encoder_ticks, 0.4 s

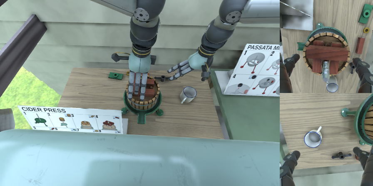R joints 121 42 -124 115 -69 20 69, 466 -226 235, -8 3 -100, 1 100 3, 117, tips 0 -68 145, 23 99 132, 0 66 147, -23 103 129. L joints 123 10 -109 115 -71 27 12, 412 28 287, -2 10 -99, 100 1 -2, 118, tips 0 69 145, 23 -100 132, 0 -66 147, -23 -101 131. Torso joints 709. Base. Camera 120 2 697, 48 2 -88, 5 -100 0
3426,2531,636,3361,1259,2273,2835,117,0,-68,145,23,99,132,0,66,147,-23,103,129,3450,2167,809,3353,1239,2354,2184,118,0,69,145,23,-100,132,0,-66,147,-23,-101,131,709,0,0,2048

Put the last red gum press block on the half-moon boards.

3426,2525,637,3354,1259,2276,2834,126,0,-73,145,23,104,128,0,71,147,-23,103,129,3476,2180,796,3362,1250,2372,2176,118,0,68,145,23,-101,130,0,-67,147,-23,-103,129,709,0,0,2048
